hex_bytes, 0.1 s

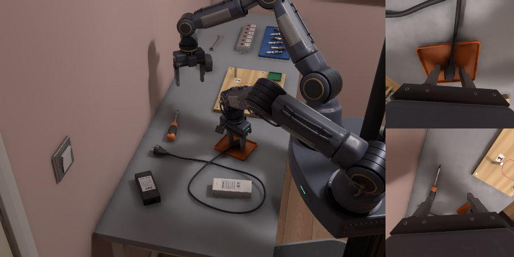R -14 1003 1588, 3 100 -9, 95 0 31, 86. L 161 1164 1408, 12 98 12, -71 0 70, 48. Base. Camera 1184, 0 61 79, 100 0 0

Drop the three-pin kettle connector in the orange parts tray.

8008008008008008003857EC80377B80080080090F800800800
